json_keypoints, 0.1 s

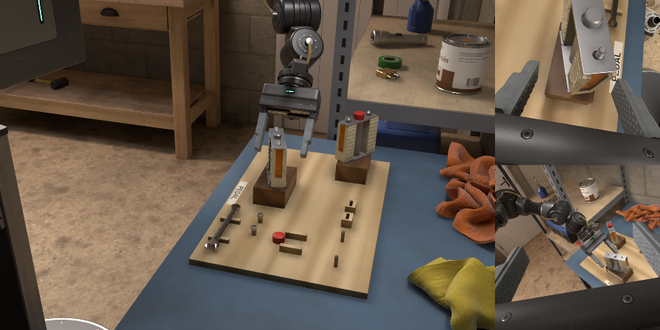R 399 -35 497, 36 90 -23, 91 -40 -15, 110. L 532 257 89, 16 -69 -71, -97 -23 1, 78. Base. Camera 963 -623 558, -44 77 -46, 87 50 1
{"right": {"points": [355.5, -143.9, 524.4, 339.8, -9.6, 506.1, 457.5, -61.3, 487.2]}, "left": {"points": [512.5, 339.4, 174.0, 484.3, 245.2, 89.6, 579.3, 267.9, 89.1]}, "base": [0.0, 0.0, 0.000]}

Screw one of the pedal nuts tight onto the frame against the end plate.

{"right": {"points": [355.2, -144.5, 524.4, 339.6, -10.1, 506.1, 457.3, -61.9, 487.3]}, "left": {"points": [509.9, 325.1, 231.6, 489.6, 231.8, 144.0, 581.9, 263.8, 143.0]}}
